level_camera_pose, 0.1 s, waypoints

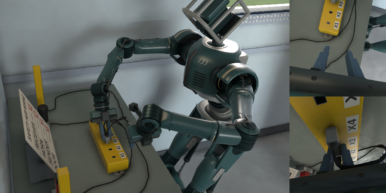R -119 883 1147, 18 87 -46, 93 0 36, 17. L 14 753 951, -18 87 45, 93 0 38, 38. Base. Camera 1775, 3 50 86, 100 -5 0
R470721537518587454593500536017 L503688488482587545593500538038 B500500500

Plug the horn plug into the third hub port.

R470722537518587455593500537000 L503688488482587545593499538038 B501500500
